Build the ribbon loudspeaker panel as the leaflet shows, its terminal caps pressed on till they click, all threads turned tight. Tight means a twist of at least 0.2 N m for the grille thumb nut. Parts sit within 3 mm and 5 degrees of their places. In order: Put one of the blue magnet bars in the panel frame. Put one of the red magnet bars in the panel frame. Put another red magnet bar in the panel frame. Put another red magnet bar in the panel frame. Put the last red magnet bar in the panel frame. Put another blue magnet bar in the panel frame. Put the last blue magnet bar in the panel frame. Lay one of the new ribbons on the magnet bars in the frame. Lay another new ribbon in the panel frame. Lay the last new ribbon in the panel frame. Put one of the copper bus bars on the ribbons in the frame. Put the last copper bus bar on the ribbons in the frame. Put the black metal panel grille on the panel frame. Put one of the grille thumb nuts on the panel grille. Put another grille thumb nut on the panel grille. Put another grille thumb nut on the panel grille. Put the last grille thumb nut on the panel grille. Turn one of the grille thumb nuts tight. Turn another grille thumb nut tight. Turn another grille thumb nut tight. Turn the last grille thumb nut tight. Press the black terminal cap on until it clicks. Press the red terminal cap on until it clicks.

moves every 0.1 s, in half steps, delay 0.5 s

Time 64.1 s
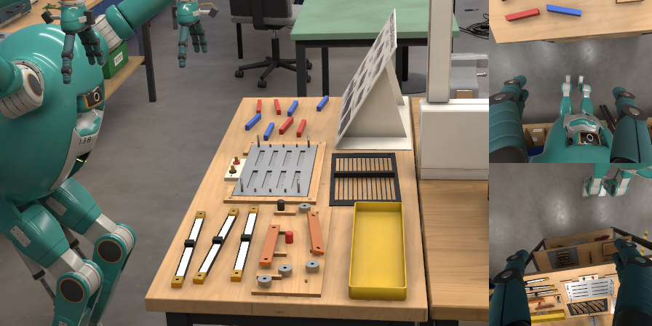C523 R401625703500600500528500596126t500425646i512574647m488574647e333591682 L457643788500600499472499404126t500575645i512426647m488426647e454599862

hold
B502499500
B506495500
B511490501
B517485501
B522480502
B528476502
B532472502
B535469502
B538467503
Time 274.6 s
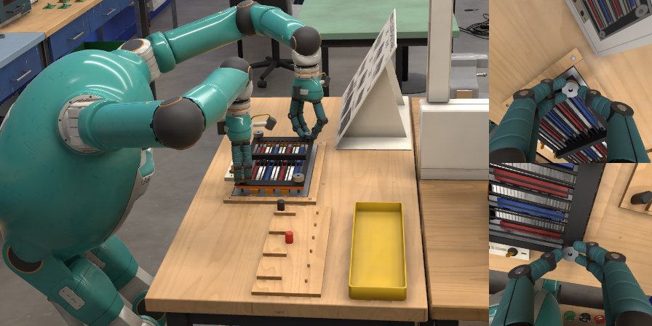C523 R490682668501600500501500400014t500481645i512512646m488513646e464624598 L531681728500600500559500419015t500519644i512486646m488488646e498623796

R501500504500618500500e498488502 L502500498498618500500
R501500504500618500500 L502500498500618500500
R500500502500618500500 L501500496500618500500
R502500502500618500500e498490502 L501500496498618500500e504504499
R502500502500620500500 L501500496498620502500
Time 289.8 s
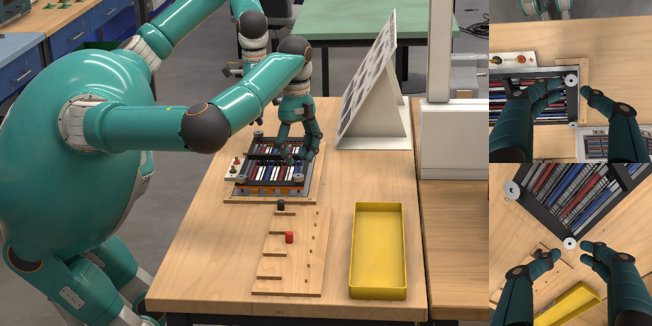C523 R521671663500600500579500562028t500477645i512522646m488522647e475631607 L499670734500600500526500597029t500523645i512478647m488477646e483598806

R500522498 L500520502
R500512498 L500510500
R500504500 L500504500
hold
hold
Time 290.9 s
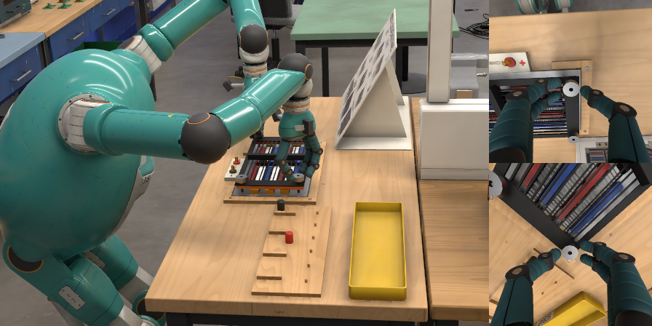C523 R521680663500600500579500562028t500477645i512522646m488522647e475635606 L499679734500600500526500597029t500523645i512478647m488477646e485601805

R500500500500556500500i500496501m500500499 L500500500500556500500i500500499m500504500e502506500
R500500500500594500500i500495500m500501500e498490498 L500500500500592502500i500500499m500504500
R500500500500612500500t500501499i500499499m500498499 L500500500500610502500m500504500
R500500498500618500500t500508498i500495498m500492498 L500500500500616500500t500495499i500506499m500503499
R500500498500618500500t500515495i500490496m500487496 L500500502500616500500t500488496i500511497m500508496e506516507
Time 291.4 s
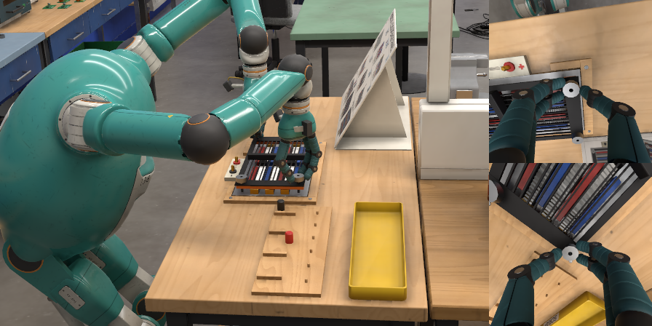C523 R521681663500600500584500555020t500479646i512516646m488515647e475635606 L499680734500600500534500594022t500523645i512485647m488484646e486602805

R500500498500616500500t500518493i500486494m500483494 L500500502500616500500t500483493i500516494m500512494
R498500498500616500500 L500500500500616500500t500485494
R498500498500616502500i500486494m500483493 L500500500500616500500i500515494m500512495e507516503
R498500498500616502500 L502500500500616500500
R496500501500616500500e498486500 L502498500500616500500
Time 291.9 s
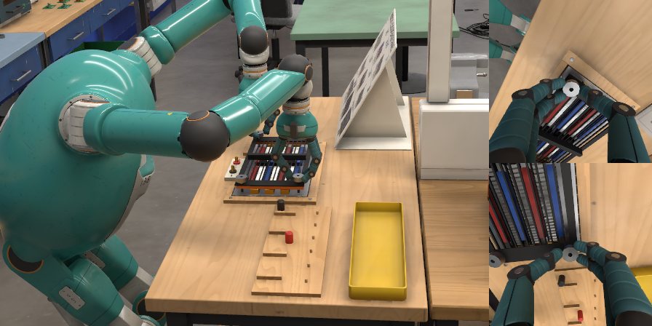C523 R521681664500600500594500467017t500480645i512513647m488516647e475634606 L499680733500600500595500531018t500521645i512485647m488488646e487606806

R496500501500616500500 L502498500498616500500i500515494
R496500503500616502500 L502500500498616500500e504514501
R496500503500618502500 L502500498500616500500
R497500505500616500500 L502498498500616500500
R497498505500616500500 L502498498498616502500e504514501
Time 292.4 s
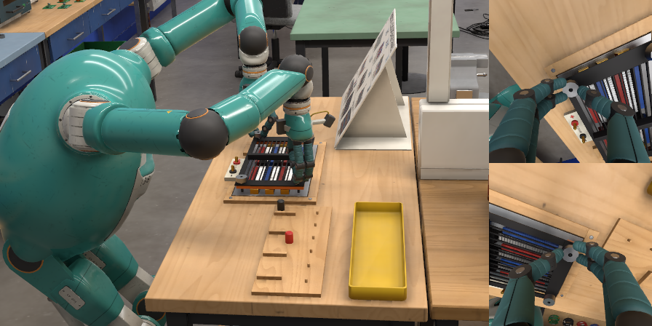C523 R521681663500600500515500401015t500481645i512512646m488515647e474633605 L499680734500600501572500431014t500519644i512486646m488489645e489611807

R499498504502618500500 L502500498498618502500
R499500504502618500500e499486504 L501498496498618500500
R499500506500616500500 L501500496498616500500
R501500506500616500500 L501500496498616500500
R501500506502616500500 L499498496498616502500e504512499
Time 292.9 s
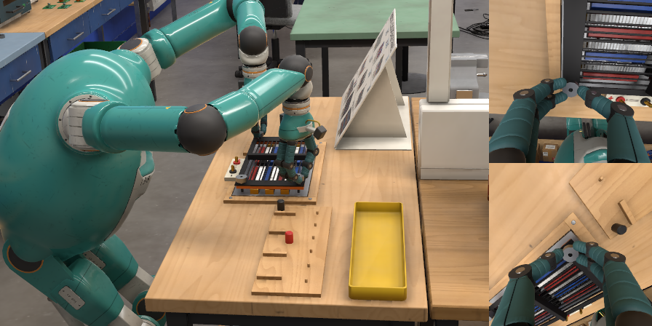C523 R521681663500600499420500440015t500481645i512512646m488515647e474630605 L499680734500600501473501404014t500519644i512486646m488488646e491615808

R503498505502618500500 L499500496498618502500
R503498504500616500500 L499500496498618502500
R503500504500616500500 L499500496500618502500e505510497
R505500503500616500500 L497500496500616500500
R504500501500618500500 L497500496500616500500
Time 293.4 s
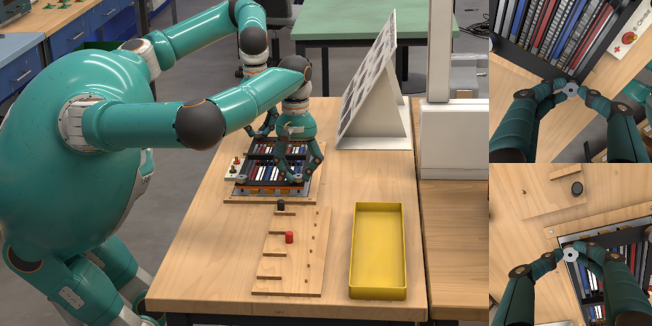C523 R521681663500600499410500544015t500481645i512512646m488515647e473628605 L499680734500600500402500478014t500519644i512486646m488488646e492620809

R504500501500610498500 L497500496500610502500
R504500501500568498500t500517493i500488495m500483493e498488502 L497500496500568502500
R504498499500526500500 L498500498500526502500
hold
hold
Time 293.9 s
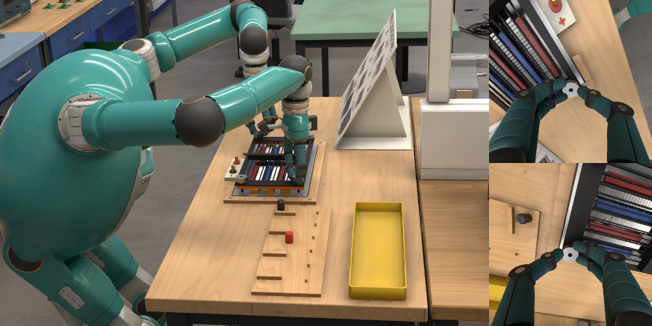C523 R520681663499600500497500600015t500481645i512511646m488515647e473626606 L500680734501600500435501576014t500519644i512486646m488489646e493623809

R504500499500496498500t500513495i500491496m500487495 L498500498500496500500t500489496i500512496m500508497
R504500499500494498500t500504499i500497499m500496499 L498500498500494500500t500496499i500504499m500503499
R504498499500494498500t500499500i500501500m500501500 L498500498500494500500t500501500i500499500m500499500e498492500
R504500499500494500500t500498500i500502500m500502500 L498500498500494500500t500502500i500498500m500498500e498488498
R504500497500494500500t500497500i500503500m500503500 L498500498500494502500t500503500i500497500m500497500e500494498
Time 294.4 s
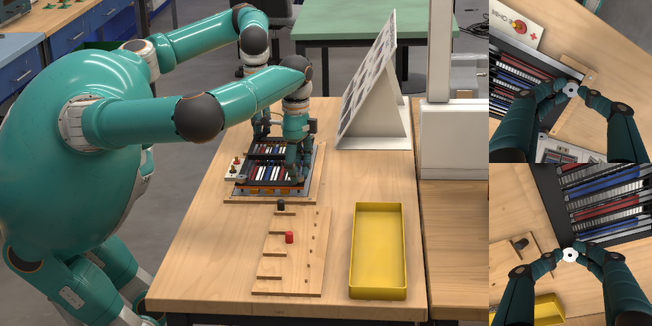C523 R521681664499600500538500593015t500481645i512511646m488515647e473624606 L500680734500600500472500596014t500519644i512486646m488489646e494626808

R502500500500490500500t500497500i500504500m500504500 L498500498500492502500i500497500m500497500
R500500500500476500500t500496500i500509500m500505500 L498500500500476500500
R500498500502458500500t500499500m500504500 L500498500500456498500t500500499
R500498500502426500500t500501500i500505500 L500498500500426500500t500497500
R500498500500398498500 L500498500500402500500i500497500m500497500
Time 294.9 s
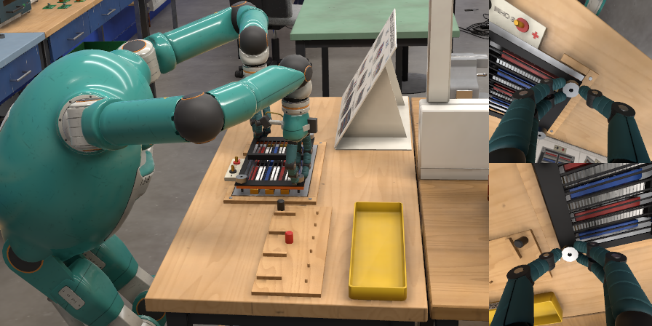C523 R521681663499600500534500594020t500478645i512514647m488517647e473625606 L500680734500600500468500595019t500522645i512485647m488486646e493625808

R500498500500386498500 L502498500500390498500t500499501i500496500m500495500e494478499
R500498500500384500500 L500498500500386498500
R500498500500384500500e502504502 L500498500500386500500
R500500500500384500500 L500500500500384500500m500499500
R500500500500384500500 L500500500500384498500
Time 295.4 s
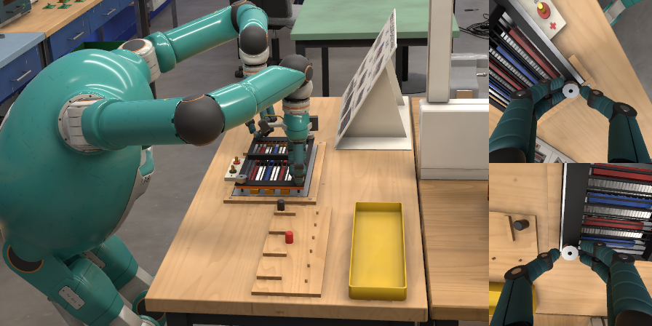C523 R521681663500600500491500600029t500476645i512522647m488522647e473626606 L499680734499600500431500572022t500522644i512482647m488483646e493624808

R500502500500382498500 L500500500500386498500t500501500m500499500e494482499
R500500500500384498500 L500500500500386500500
R500500500500384500500e502504500 L500500500500384500500t500502500
R500500500500384500500 L500500500500386500500
R500500500500382500500 L500498500500386500500e493480497
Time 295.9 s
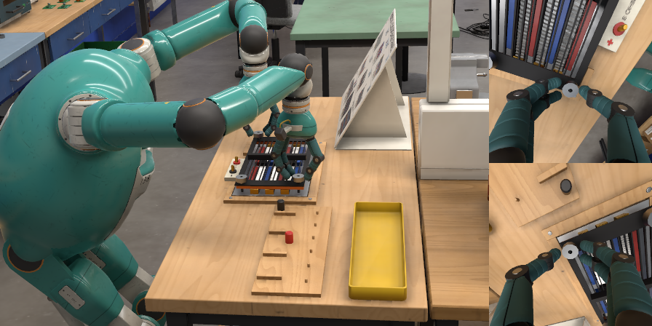C523 R521680663500600500408500539028t500477645i512522647m488522647e473628606 L499680734500600500403500475026t500521645i512478647m488479646e492620808

R500500500500384500500 L500500500502386500500
R500500500500384500500 L500500500502386498500
R500500500500384500500e500504498 L500500500500386498500
R500500500500382500500 L500500500500384498500e491478498
R500500500500384500500 L500500500500386500500
